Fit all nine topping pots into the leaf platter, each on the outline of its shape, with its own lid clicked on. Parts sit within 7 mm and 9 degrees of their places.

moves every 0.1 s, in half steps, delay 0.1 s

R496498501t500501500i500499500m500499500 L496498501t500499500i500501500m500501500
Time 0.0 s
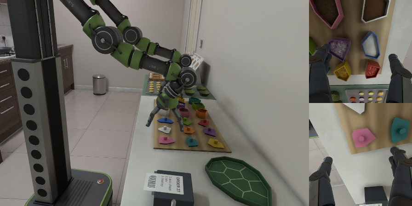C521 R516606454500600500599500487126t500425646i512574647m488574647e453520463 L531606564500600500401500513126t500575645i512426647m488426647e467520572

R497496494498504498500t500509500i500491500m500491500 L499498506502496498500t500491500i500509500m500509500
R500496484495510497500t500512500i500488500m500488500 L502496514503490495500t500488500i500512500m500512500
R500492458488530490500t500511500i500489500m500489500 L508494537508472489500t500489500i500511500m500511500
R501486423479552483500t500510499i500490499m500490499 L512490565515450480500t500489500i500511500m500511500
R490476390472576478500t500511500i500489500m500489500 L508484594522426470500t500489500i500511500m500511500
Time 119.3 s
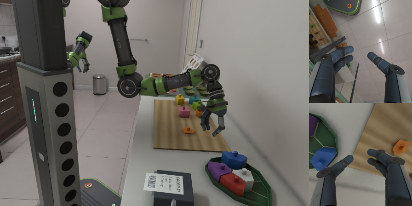C521 R563605455494600507438490578031t500475646i512524647m488523647e472568475 L373589628509599496412510547031t500525646i512476646m488476646e369570546

R441500666502390500500
R443500658502396500500
R451504630502416500500
R464512596502438500500
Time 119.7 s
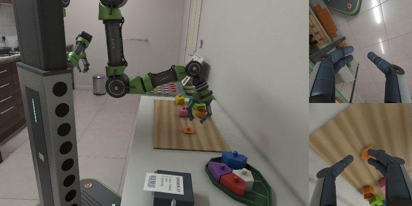C521 R553605481490600502405490531031t500475646i512524647m488523647e459570478 L373589628509599496412510547031t500525646i512476646m488476646e369570546

R478530556502462500500
R490544526
R496546508
R498534502
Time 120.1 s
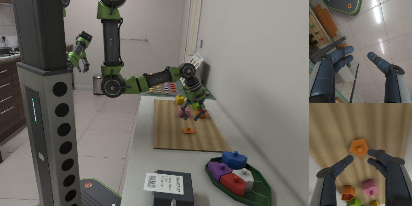C521 R551611488490599501402490515031t500475646i512524647m488523647e455570477 L373589628509599496412510547031t500525646i512476646m488476646e369570546

R498520500502500500500
hold
hold
hold
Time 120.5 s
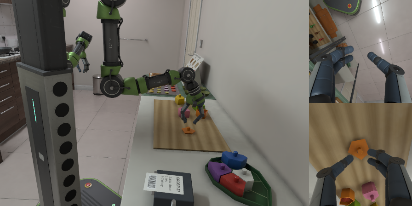C521 R551614488490599501402490514031t500475646i512524647m488523647e455570477 L373589628509599496412510547031t500525646i512476646m488476646e369570546

hold
R500498498
hold
R502498498
hold
hold
R500500498
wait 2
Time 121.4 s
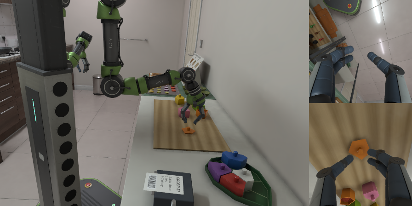C521 R551614488490599501402490514031t500475646i512524647m488523647e455570477 L373589628509599496412510547031t500525646i512476646m488476646e369570546

R498518498t500505500i500495500m500495500
R498536498
R496546498t500505500i500495500m500495500
R498542498t500505500i500495500m500495500
